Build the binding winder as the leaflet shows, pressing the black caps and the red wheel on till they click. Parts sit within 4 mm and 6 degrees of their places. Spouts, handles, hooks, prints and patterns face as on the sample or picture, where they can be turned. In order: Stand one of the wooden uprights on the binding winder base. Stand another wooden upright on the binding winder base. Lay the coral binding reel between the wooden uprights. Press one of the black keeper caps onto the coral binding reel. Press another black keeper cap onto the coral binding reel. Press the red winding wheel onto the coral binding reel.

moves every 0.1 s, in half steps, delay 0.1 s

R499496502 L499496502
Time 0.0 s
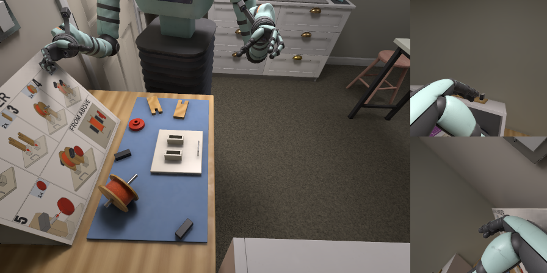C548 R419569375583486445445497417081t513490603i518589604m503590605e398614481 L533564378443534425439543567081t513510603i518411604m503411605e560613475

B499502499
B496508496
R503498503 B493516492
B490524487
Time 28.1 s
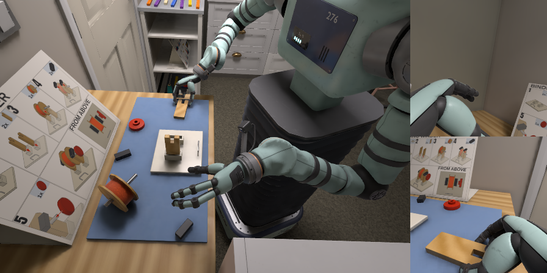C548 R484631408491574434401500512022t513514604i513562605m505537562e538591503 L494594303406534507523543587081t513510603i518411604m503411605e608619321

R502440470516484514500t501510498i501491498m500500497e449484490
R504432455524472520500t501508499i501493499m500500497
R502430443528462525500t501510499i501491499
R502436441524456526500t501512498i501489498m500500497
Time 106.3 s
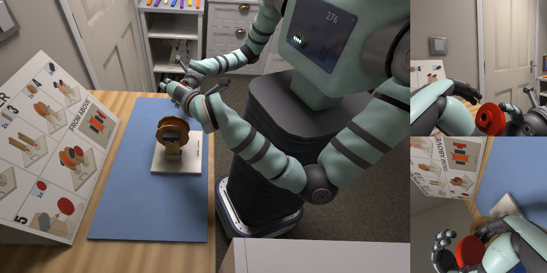C548 R485599383502437422460571442045t513511605i521568606m506568605e554614475 L485595378499562579592532476067t512500604i521422605m506421605e568607311

R499516511515512531500 L500478435507470496500
R497512503522516541500 L499484425512458492500e546522501
R496510499526518549500e519508480 L500496419519452488500e554528516
R497508497527520551500 L497510416527452484500e555528524
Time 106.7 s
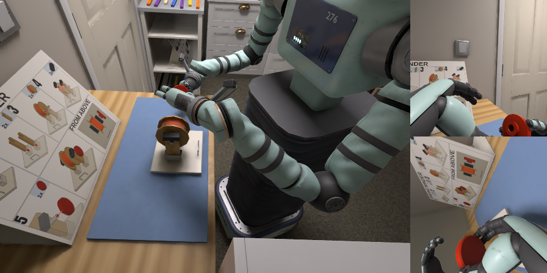C548 R485604385508448415440566454045t513511605i521568606m506568605e557615474 L485591364484557580596529498068t512501604i521421605m506421605e575610308

R496508495528520552500 L497524416533456478500e548524524
R496510495529520552500 L496534420538462472500e541518519
R496510495529520550500 L495546424540470466500e529510508
R498510494527518551500t503530492i497484497 L497554430541478461500e520502496
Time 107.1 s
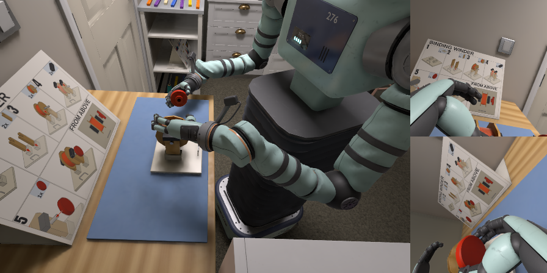C548 R483607384511471405413543477045t513511605i521568606m506568605e562617469 L483595346465542584594509534068t512501604i521421605m506421605e585615312

R498512492526518549500e512502492 L497558438540486459500
R499512490525518545500e506500498 L498558451538490460500
R499508484518514534500e501502496 L501548473530494466500
R500504479513508523500e493502496 L500532494518498476500
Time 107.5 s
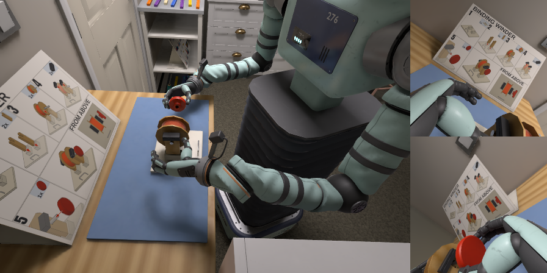C548 R482612382502496400400508497045t513510604i520568605m505568605e566618465 L482609332465523591584465541068t512501604i520421605m506421605e588614309

R501500481508504512500e489500497 L501516510508500485500
R502498485e491500496 L502504516
R502498491 L503500512500500500500
L502498506
